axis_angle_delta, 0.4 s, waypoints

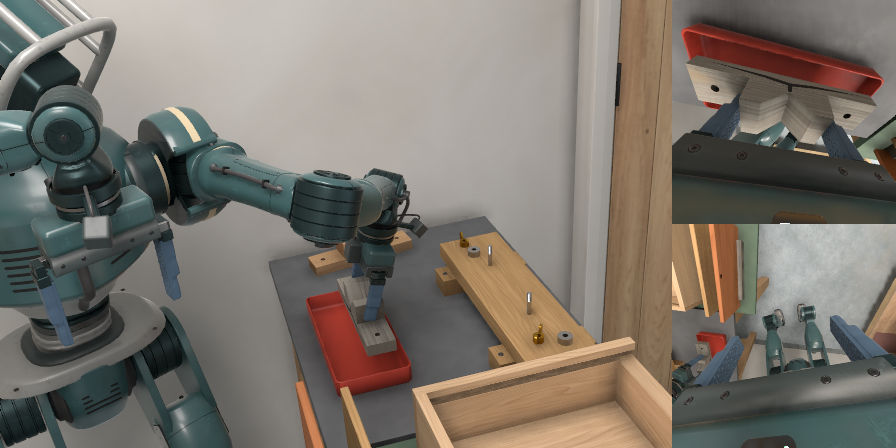R 416 -26 427, 0 0 -100, 0 -100 0, 110. L 161 443 97, -10 -24 -97, 93 -37 0, 90. Base. Camera 1158 -198 882, -75 46 -47, 56 82 -11

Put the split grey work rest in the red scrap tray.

right position: 0.0 0.0 0.0
left position: 0.0 0.0 -1.8; rotation: 0.25 -0.27 0.93 0.1; gripper: 8.0
base: 0.0 0.0 0.0
